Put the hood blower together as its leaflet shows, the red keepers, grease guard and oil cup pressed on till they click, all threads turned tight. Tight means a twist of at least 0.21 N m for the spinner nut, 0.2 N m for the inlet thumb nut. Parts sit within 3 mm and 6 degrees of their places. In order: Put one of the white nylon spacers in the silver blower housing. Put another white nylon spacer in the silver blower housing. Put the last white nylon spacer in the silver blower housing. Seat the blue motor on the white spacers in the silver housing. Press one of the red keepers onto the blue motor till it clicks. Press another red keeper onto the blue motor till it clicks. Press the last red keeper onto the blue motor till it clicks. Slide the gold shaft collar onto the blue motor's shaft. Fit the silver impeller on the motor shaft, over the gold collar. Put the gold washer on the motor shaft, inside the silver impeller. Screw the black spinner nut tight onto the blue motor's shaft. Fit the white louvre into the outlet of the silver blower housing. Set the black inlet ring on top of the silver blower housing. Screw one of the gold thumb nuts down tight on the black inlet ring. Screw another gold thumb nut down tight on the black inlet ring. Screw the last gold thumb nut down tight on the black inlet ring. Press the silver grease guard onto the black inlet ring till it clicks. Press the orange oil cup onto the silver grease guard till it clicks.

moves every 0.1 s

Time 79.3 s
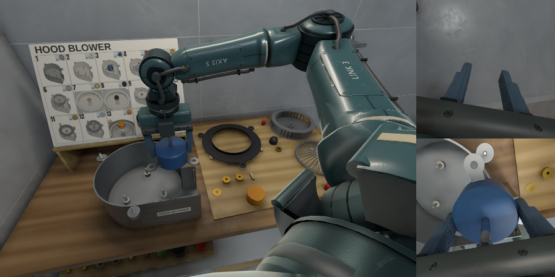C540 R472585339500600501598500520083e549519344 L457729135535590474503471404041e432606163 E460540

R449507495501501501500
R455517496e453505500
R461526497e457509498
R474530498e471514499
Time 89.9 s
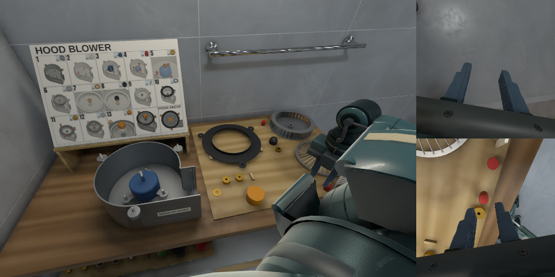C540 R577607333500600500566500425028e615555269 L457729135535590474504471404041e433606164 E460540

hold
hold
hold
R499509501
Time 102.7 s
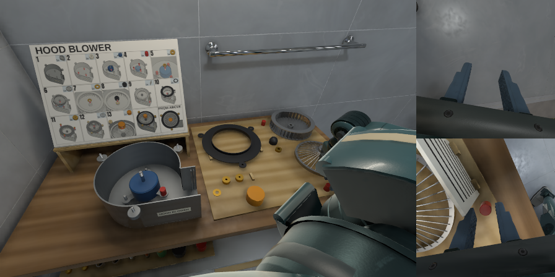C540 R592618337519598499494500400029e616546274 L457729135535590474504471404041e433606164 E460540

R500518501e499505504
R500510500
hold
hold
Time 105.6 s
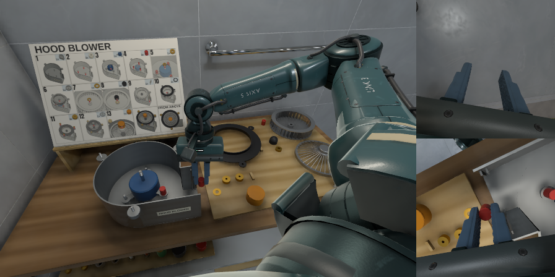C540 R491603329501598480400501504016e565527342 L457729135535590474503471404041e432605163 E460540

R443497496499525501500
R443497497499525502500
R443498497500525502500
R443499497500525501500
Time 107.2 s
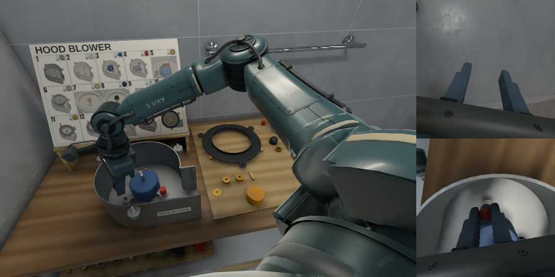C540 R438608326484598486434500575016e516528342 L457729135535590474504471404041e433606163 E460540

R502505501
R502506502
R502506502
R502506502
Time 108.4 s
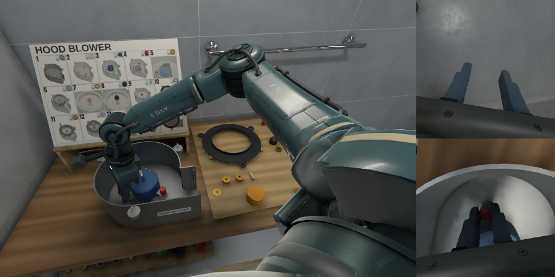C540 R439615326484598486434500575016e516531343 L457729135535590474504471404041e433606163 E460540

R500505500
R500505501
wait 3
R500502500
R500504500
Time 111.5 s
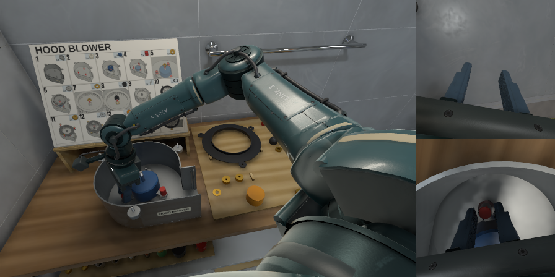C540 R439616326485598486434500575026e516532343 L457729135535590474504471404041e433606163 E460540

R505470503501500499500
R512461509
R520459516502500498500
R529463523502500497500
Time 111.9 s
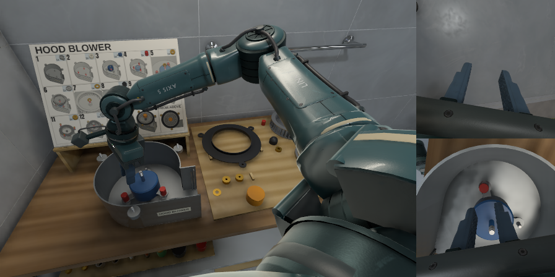C540 R446598332486598489434499575026e523524344 L457729135535590474504471404041e433606163 E460540

R535471527503500496500
R539479531503500496500
R541485533503500495500
R543490534504500495500
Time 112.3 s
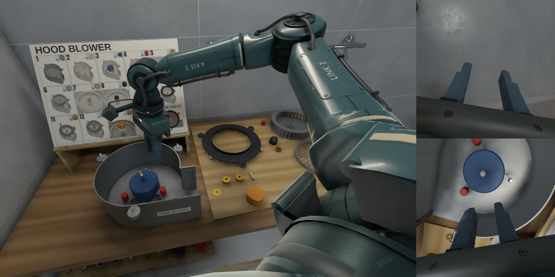C540 R463590345493600493434500576026e538519344 L457729135535590474504471404041e433606163 E460540

R543494534504500495500e533496497
R544497534504500495500e532497496
R543498535504500495500
R543500534504500495500
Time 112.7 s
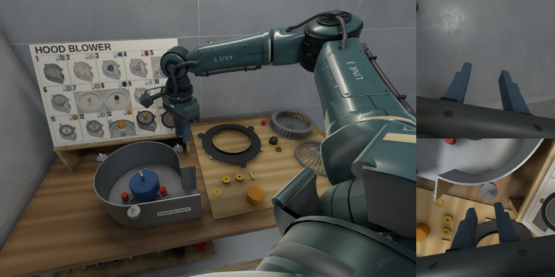C540 R482588360499600499434500575026e552519343 L457729135535590474504471404041e432606163 E460540

R544503534504500495500
R544503534504500496500
R543504534504500496500
R543505534504500495500e519504494
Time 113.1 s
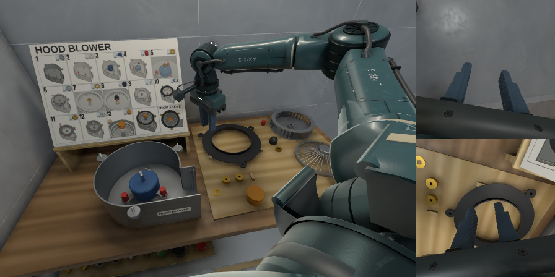C540 R501590375505600505434500575026e564522341 L457729135535590474504471404041e432606163 E460540

R543506534504500495503
R542506534504500496500e517510495
R543507534504500496500e515513496
R543508534505500495500
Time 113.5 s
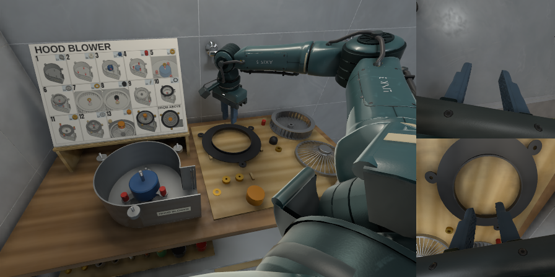C540 R520592390512599510434500575029e571526339 L457729135535590474504471404041e432605163 E460540

R543508534505500495500
R542508533504500495500
R543509534504500496500
R542510534504500496500
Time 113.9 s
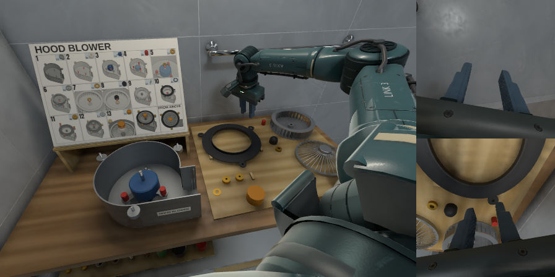C540 R539596405518597516434500575029e574529338 L457729135535590474504471404041e432605163 E460540

R542511533504500496500
R541513533504500496500
R539515532504500496500
R532517526504500496500
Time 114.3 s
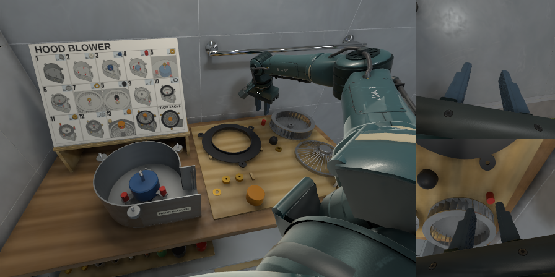C540 R555601417523595520434500575029e572532339 L457729135535590474504471404041e432605163 E460540

R522517518503500497500
R510511509
hold
R499500501
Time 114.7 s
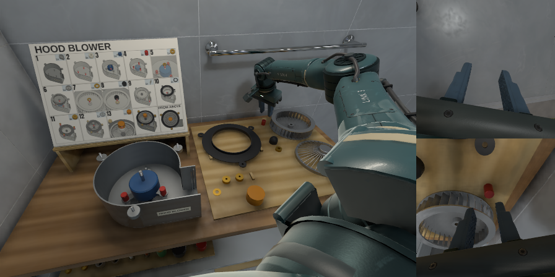C540 R561606422526594522434500575029e569535341 L457729135535590474504471404041e432605163 E460540

hold
R500500500
R500501500
R501509503
R501518507
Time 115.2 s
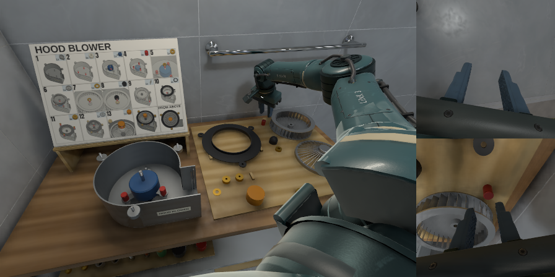C540 R561608423526594522434500575029e568536341 L457729135535590474504471404041e432605163 E460540

R501524508
R502525506
R501522504
R500518502
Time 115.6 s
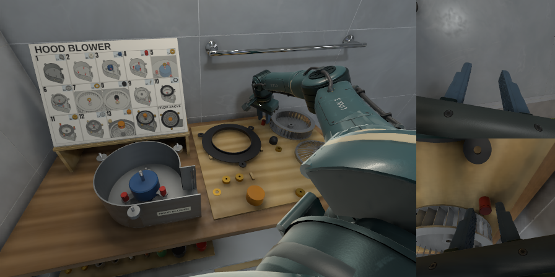C540 R562618426526594522434500575029e561542343 L457729135535590474504471404041e432605163 E460540

R500510500
hold
hold
hold
R500500500500501500479
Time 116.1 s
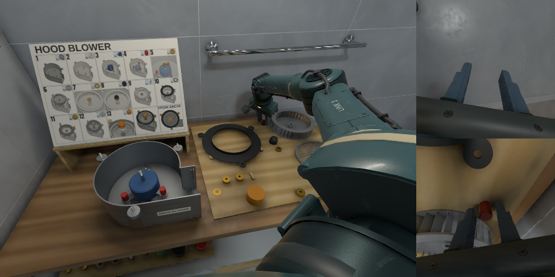C540 R562620426526594523434500575029e561543343 L457729135535590474504471404041e432605163 E460540

hold
hold
hold
hold
hold
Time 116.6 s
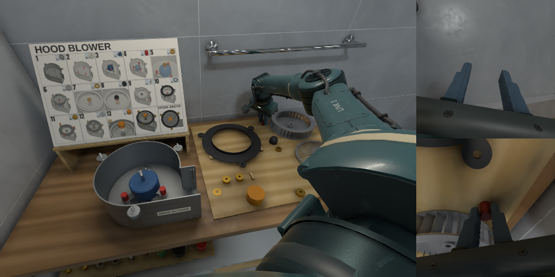C540 R562620425526594522434500576017e560543344 L457729135535590474504471404041e432605163 E460540

R494488495500498500500
R487477488500496500500
R477472478500494500500
R469474471500492500500
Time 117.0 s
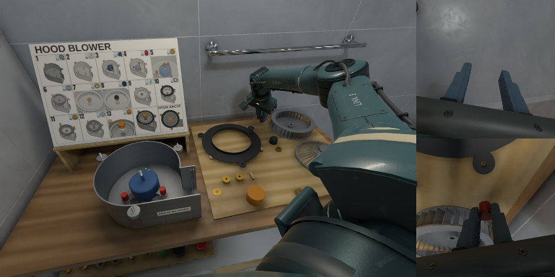C540 R556612420525594524430500572017e569537341 L457729135535590474504471404041e432605163 E460540

R465477468500491500500
R463480467500490500500
R461482467499489500500
R461483468499490500500e504491497
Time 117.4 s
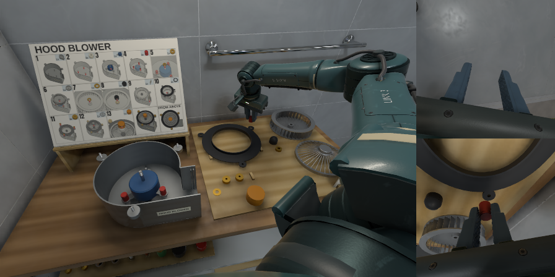C540 R540603406521594528420500560017e577533337 L457729135535590474504471404041e432605163 E460540

R460485468499490500500
R459486467499489500500
R458486468499489500500
R457486469500489500500
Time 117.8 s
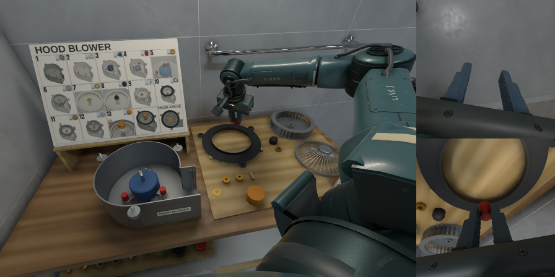C540 R522597392516594531412500547017e576530337 L457729135535590474504471404041e432606163 E460540

R457487469500489500500
R456487470499488500500e480489508
R456488471499488500500e478487508
R455489471500488500500e475487508
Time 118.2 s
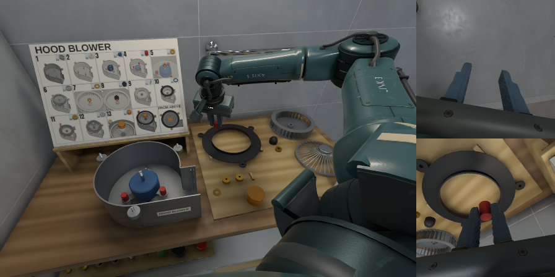C540 R503591379511594533405500531017e568525340 L457729135535590474504471404041e432606163 E460540

R455490472500488500500
R454491473499488500500
R453493474499488500500
R452494474500488501500
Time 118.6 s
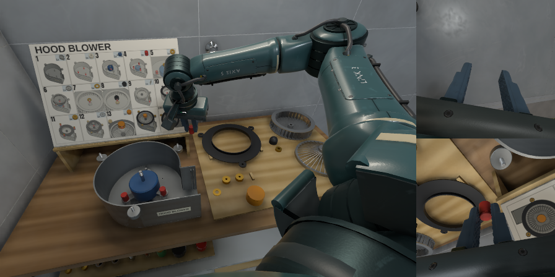C540 R486587368506594534401501515017e554521343 L457729135535590474504471404041e432606163 E460540

R452497475500487501500e461491503
R451501476500487500500
R452508478500487500500
R454517480500488501500
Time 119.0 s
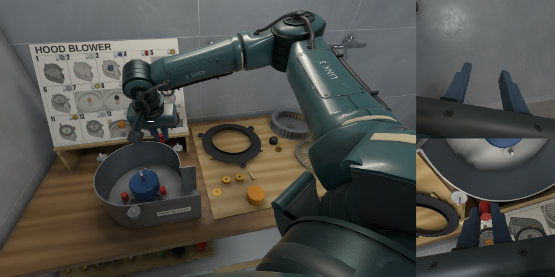C540 R464587357499594535400501496017e535519344 L457729135535590474504471404041e432606163 E460540

R460528484500490501500
R470537488500492500500
R482539494500495500500
R492534498500498501500
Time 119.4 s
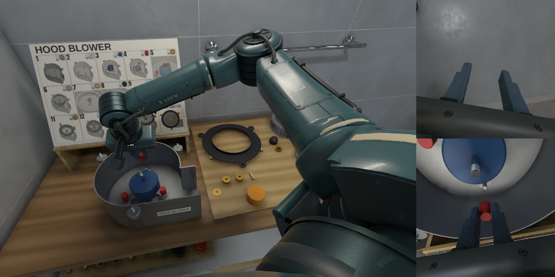C540 R449600351495594534402501482017e521527344 L457729135535590474504471404041e432606163 E460540

R498520500500499501500
R500507500
hold
R501500500
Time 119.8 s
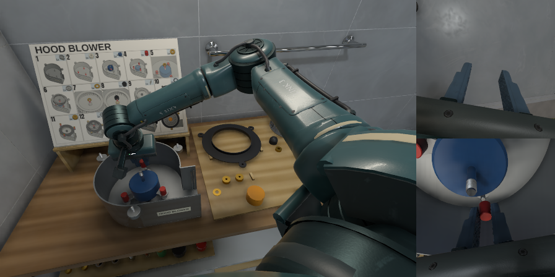C540 R448607350493594534402500480017e520529344 L457729135535590474504471404041e432606163 E460540

hold
hold
R500501501
R500503501
R501505502
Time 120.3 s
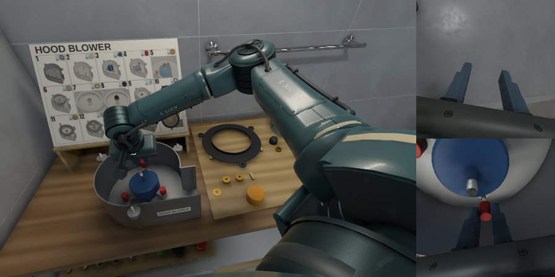C540 R448608351493594534402500481017e520530344 L457729135535590474504471404041e432606163 E460540

R501505502
R501505502e500500500
R500506502e500500500
R500505501e499501500
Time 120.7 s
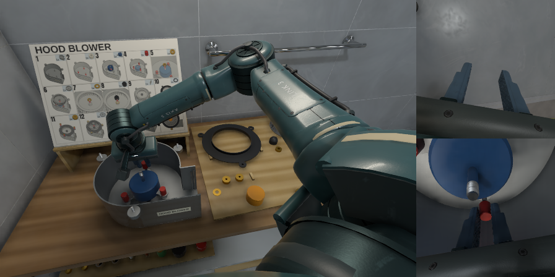C540 R448610352493594534402500480017e520530344 L457729135535590474503471404041e432606163 E460540

R500506500
R500506500
R500506500
R500505500
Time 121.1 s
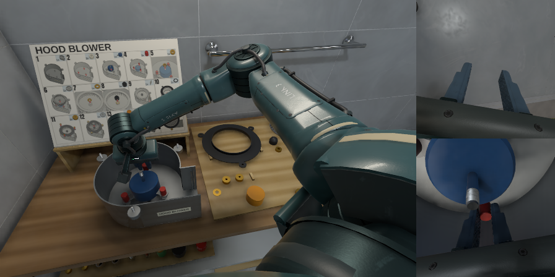C540 R448613352493594534402500481017e520532344 L457729135535590474504471404041e433606163 E460540

R500505500
R500505500
R500505500
R500506500
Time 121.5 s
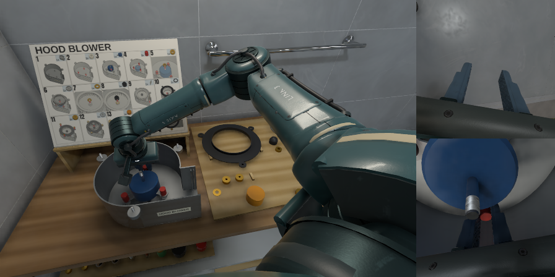C540 R448615352493594534402500480017e519533344 L457729135535590474504471404041e433606163 E460540

R500506500
R500504500
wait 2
R501504500
R501506500
R501507500
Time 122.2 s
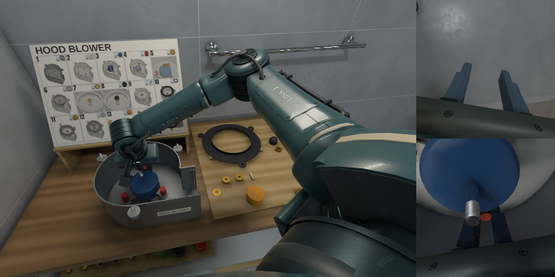C540 R448616352493594535402500480017e519534344 L457729135535590474504471404041e433606164 E460540

R501509500
R501510500
R501511500
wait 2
R501508500
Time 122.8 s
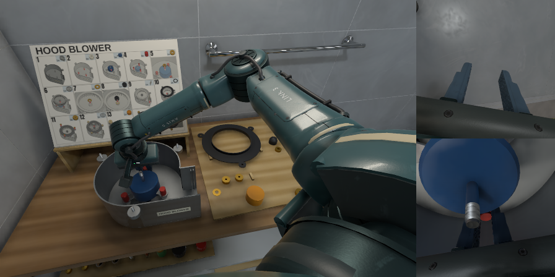C540 R448616352493593535402500481017e519534344 L456729135535590474504471404041e433606164 E460540

R501504500
R501501500
R501498500
hold
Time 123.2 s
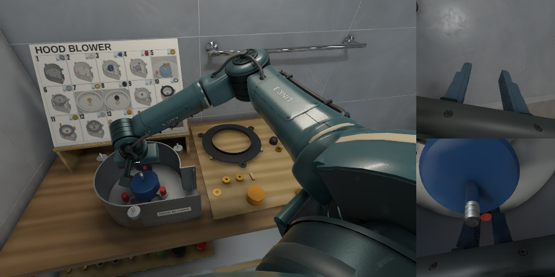C540 R448616352493594534402500480017e519534344 L457729135535590474504471404041e433606163 E460540

hold
R500500500
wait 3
R501499500500500500510
R501498500500500500509
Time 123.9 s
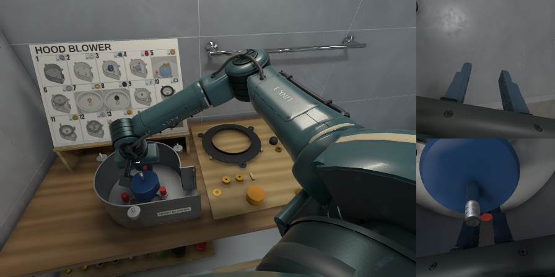C540 R448616352493594534402500480023e519534344 L457729135535590474504471404041e433606163 E460540

hold
R500498500
hold
hold
hold
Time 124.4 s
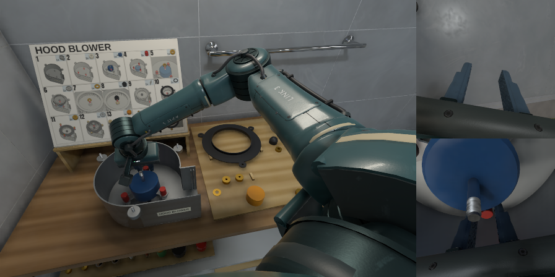C540 R448615352493594534402500480026e520534344 L457729135535590474504471404041e433606163 E460540

R500486500
R502470501
R508458502499500500500
R516454504
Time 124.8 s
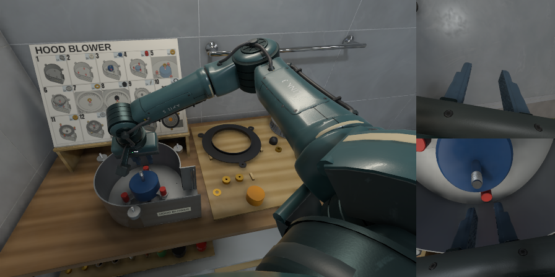C540 R450604352493594533402500480026e524528344 L457729135535590474504471404041e433606163 E460540

R527458507498500499500
R537467510497500499503e542484501
R545478512496500499500e548490499
R549488513496500499500e551497497
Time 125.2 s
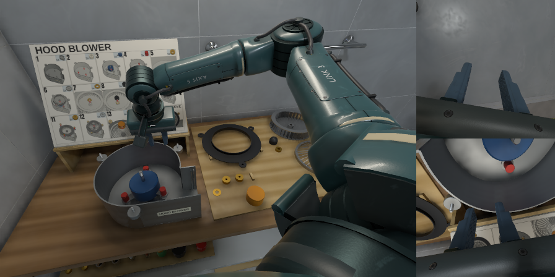C540 R465589356494595530402500480029e541521345 L457729135535590474504471404041e432606163 E460540

R552496514496500499500
R552500514495500499500
R552504514495500498500
R551506514496500498503
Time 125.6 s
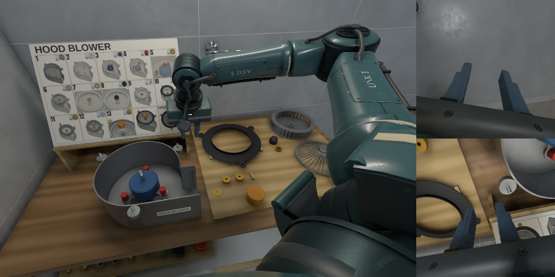C540 R484588361495597524402499480029e564525341 L457729135535590474504471404041e432605163 E460540

R551507514496500499500
R552508514496500499503
R552508513496500499500
R552509513496500499500
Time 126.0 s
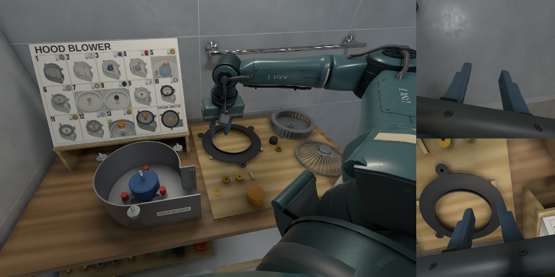C540 R510592368496599517402499480033e582531333 L457729135535590474504471404041e432605163 E460540

R551510514496501498500
R551511514496501498500
R551511513496500499500
R551511513496500499500
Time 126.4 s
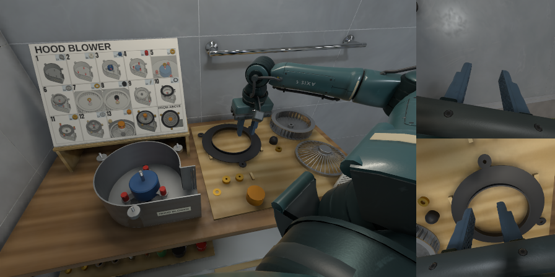C540 R532596374497599510402500480033e594537324 L457729135535590474504471404041e432605163 E460540

R551512514496500499500
R550514513496500499500
R549516513496500499500
R547517513496500499500
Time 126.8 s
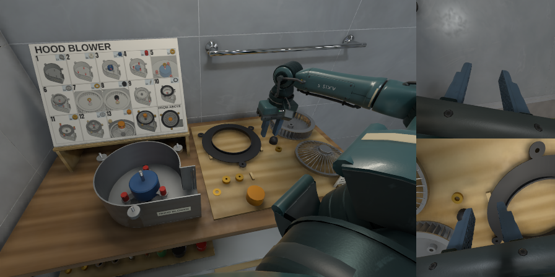C540 R554602379498600503402499480033e600540318 L457729135535590474504471404041e432605163 E460540

R538519510497500499500
R527520507498500499500
R514513503
R504504501
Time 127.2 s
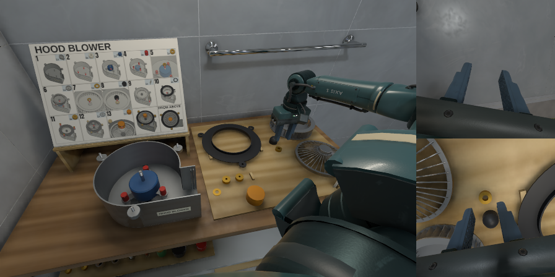C540 R567610382499600500402499480033e600540317 L457729135535590474504471404041e432605163 E460540

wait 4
R499500500
hold
R499500500
hold
hold
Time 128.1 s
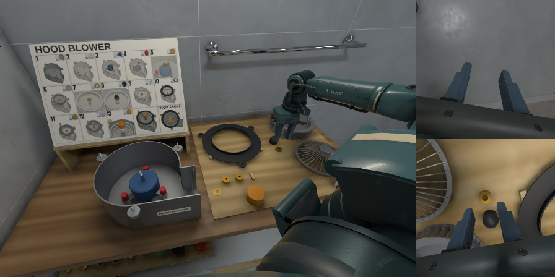C540 R567610383500600500402500480033e600540317 L457729135535590474504471404041e432605163 E460540

hold
R500514500
R500527500
R500530500
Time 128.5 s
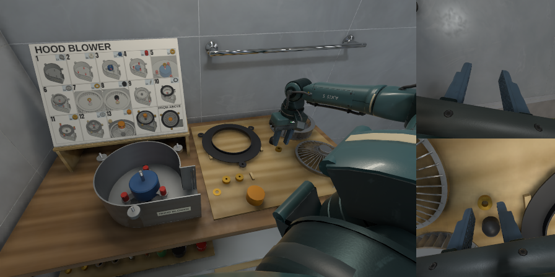C540 R567617383500600500402500480033e599540318 L457729135535590474504471404041e432605163 E460540

R500525500
R500515500
hold
hold
R500500500500500500479
